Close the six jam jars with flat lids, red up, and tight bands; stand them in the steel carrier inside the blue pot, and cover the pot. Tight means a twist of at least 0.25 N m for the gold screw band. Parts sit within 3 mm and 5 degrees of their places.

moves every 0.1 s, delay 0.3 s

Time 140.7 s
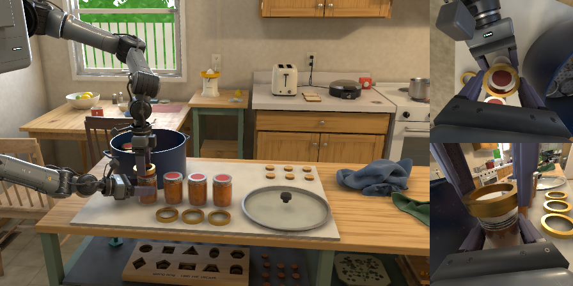C520 R442649549589521542543500410068e339590475 L438633547500600500501500600072e419539613

hold
hold
L500506500
L500512500
L500513500
L500511500
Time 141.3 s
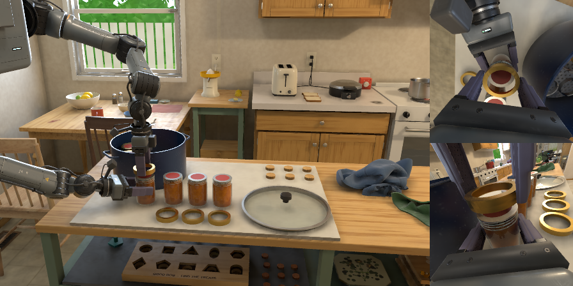C520 R441649549588521542543500410068e338590474 L438634547500600500502500600072e419540613

L500508500
L500504500499500500500
R499500499 L500502500
hold
hold
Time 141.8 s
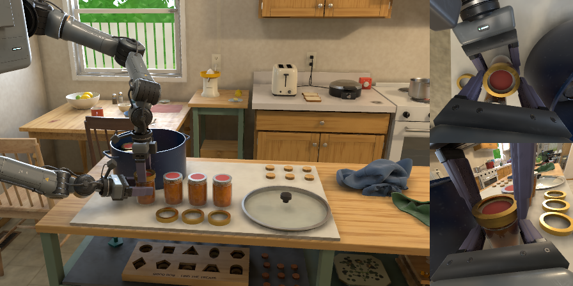C520 R441649549588521542543500410068e338590474 L438638548500600500501500600072e418542612

L500502500500504500500
R499500500500499500500 L500502500500510500500
R499500500500497500500 L500503500499524500500
R498501500500495500500 L500503500499538500500e504491499
R498500500500494500500 L500503500500548500500
R498500501500493500500 L499503500500554500500
